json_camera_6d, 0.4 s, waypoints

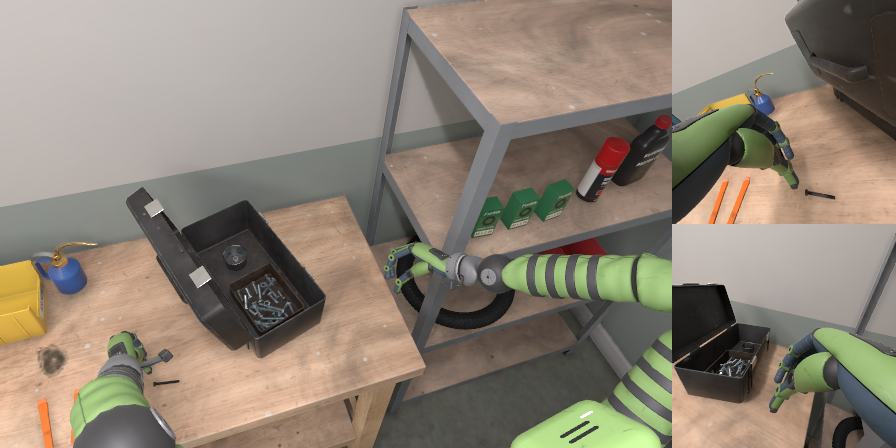R 137 132 1184, -55 54 63, -44 -83 33, 21, tips 15 23 147, 23 59 143, 6 59 143. L -422 302 1124, 1 47 88, 60 70 -38, 21, tips 15 -23 147, 23 -59 143, 6 -59 143. Camera 2094, 6 -64 -76
{"right": {"position": [0.137, 0.132, 1.184], "rotation": [-0.704, 0.099, -0.703, -0.444, -0.834, 0.327], "gripper": 0.021, "thumb": [0.015, 0.023, 0.147], "index": [0.023, 0.059, 0.143], "middle": [0.006, 0.059, 0.143]}, "left": {"position": [-0.422, 0.302, 1.124], "rotation": [0.798, -0.535, 0.276, 0.602, 0.702, -0.380], "gripper": 0.021, "thumb": [0.015, -0.023, 0.147], "index": [0.023, -0.059, 0.143], "middle": [0.006, -0.059, 0.143]}}

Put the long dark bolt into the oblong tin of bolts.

{"right": {"position": [0.221, 0.138, 1.162], "rotation": [-0.705, 0.079, -0.705, -0.435, -0.833, 0.341], "gripper": 0.021, "thumb": [0.015, 0.023, 0.147], "index": [0.023, 0.059, 0.143], "middle": [0.006, 0.059, 0.143]}, "left": {"position": [-0.424, 0.329, 1.162], "rotation": [0.841, -0.388, 0.378, 0.531, 0.728, -0.433], "gripper": 0.022, "thumb": [0.015, -0.023, 0.147], "index": [0.023, -0.059, 0.144], "middle": [0.006, -0.059, 0.144]}}
